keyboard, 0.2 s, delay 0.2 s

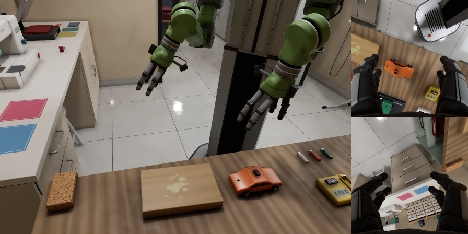R -87 374 708, -47 87 -13, -14 -22 -97, 90, tips 18 -54 147, 18 52 147, -18 52 147, -18 -52 147. L 275 385 544, -15 99 4, 85 11 52, 126, tips 18 74 147, 18 -74 147, -18 -74 147, -18 74 147. Camera 559, 2 58 81, 100 -3 0

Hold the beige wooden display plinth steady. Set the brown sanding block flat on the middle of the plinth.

R> a23 s14 i7 q9 j10 x5 thumb 0 -10 -1 index 0 24 2 middle 0 24 2 ring 0 -24 2
